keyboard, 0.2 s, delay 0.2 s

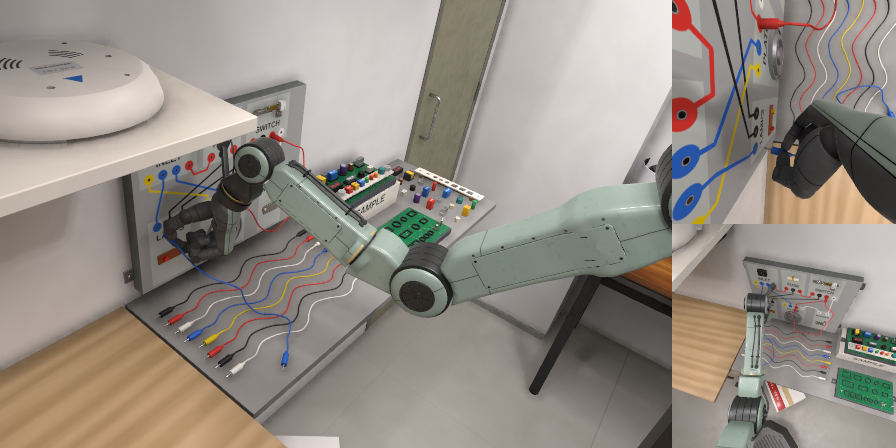R -238 620 796, -88 43 -20, 37 88 30, 0, tips 23 42 129, 25 66 131, 8 54 76, -14 52 67. Base. Camera 790, 7 55 83, 99 -13 0

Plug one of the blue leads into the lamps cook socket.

> thumb 0 -3 0 index 0 2 1 middle 0 -1 1 ring 0 -1 2
